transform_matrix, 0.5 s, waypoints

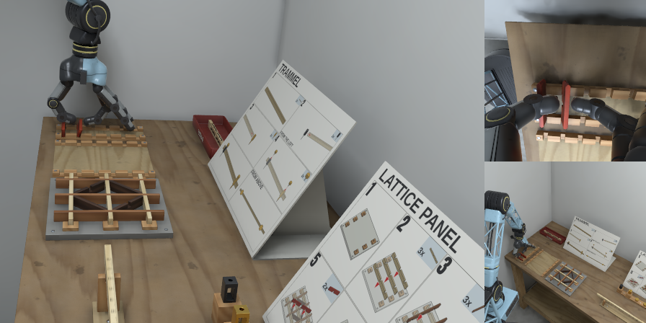R 582 102 11, -5 2 -100, 95 -30 -5, 16, tips 0 -21 158, 30 125 157, 0 19 160, -30 124 157. Camera 115 -1386 569, 51 78 -38, 86 -50 11
matrix: 0.298 0.953 -0.050 0.582 0.955 -0.297 0.016 0.102 0.000 -0.052 -0.999 0.011; gripper: 0.016; thumb: 0.000 -0.021 0.158; index: 0.030 0.125 0.157; middle: 0.000 0.019 0.160; ring: -0.030 0.124 0.157

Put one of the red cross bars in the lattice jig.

matrix: 0.298 0.953 -0.049 0.582 0.955 -0.298 0.015 0.102 0.000 -0.052 -0.999 0.011; gripper: 0.005; thumb: 0.000 -0.015 0.158; index: 0.030 0.126 0.156; middle: 0.000 0.012 0.160; ring: -0.030 0.125 0.157
